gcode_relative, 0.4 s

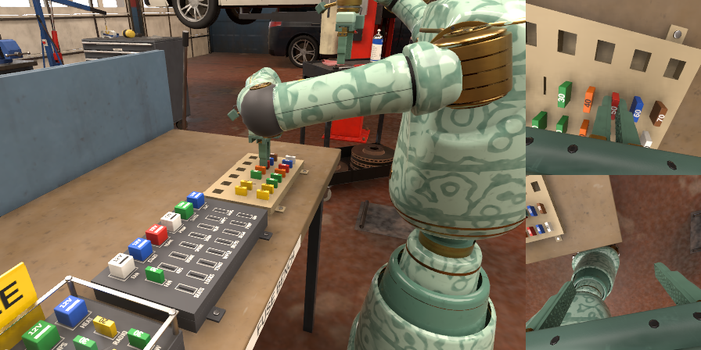R 331 -242 300, 0 0 -100, 0 -100 0, 110. L 487 16 46, 0 0 -100, 0 -100 0, 8. Base. Camera 172 838 427, 33 -84 -43, -93 -36 -1

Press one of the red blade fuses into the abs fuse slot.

T2 G91 G1 X-0.1 Y16.5 Z49.6 A0.0 B0.0 C0.0 S0.0
